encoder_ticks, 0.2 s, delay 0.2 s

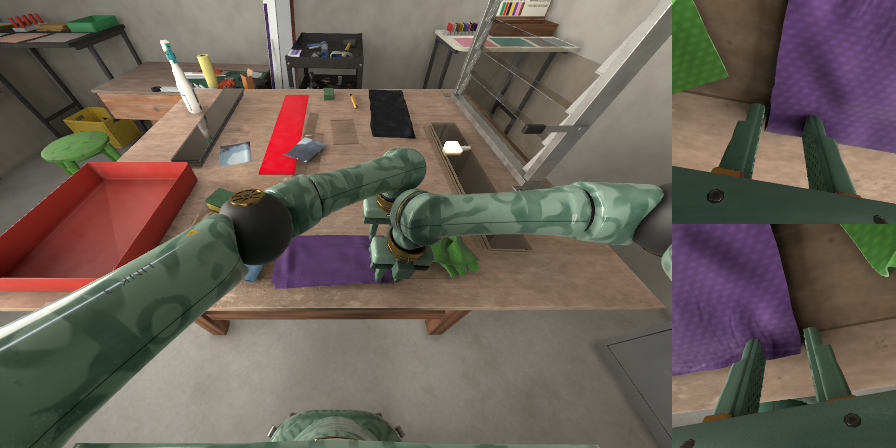R joints 93 37 -102 117 100 -88 108, 428 -117 22, 3 7 -100, 0 -100 -7, 33. L joints 86 -21 -88 35 107 -103 -91, 539 -114 21, -2 4 -100, 1 100 4, 32. Torso joints 247. Base. Head 0 50. Camera 183 0 497, 64 0 -77, 0 -100 0
3103,2466,887,3376,3187,1050,3281,33,3032,1806,1052,2448,3265,873,1011,32,247,0,0,2048,2049,2617

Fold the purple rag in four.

3100,2463,887,3371,3183,1052,3279,33,3029,1803,1052,2442,3262,877,1006,32,247,0,0,2048,2050,2617
